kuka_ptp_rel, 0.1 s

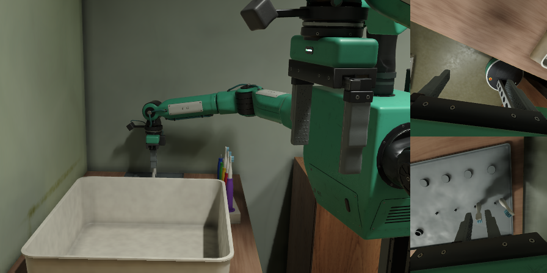R joints 71 85 -81 59 -86 80 -13, 446 -825 71, 0 0 -100, -23 -97 0, 25. L joints 166 68 -134 97 118 -115 25, 432 487 474, 0 0 -100, 0 -100 0, 110. Torso joints 598. Base. Camera 685 968 606, -23 -95 -23, -97 23 2

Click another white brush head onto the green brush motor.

; hold
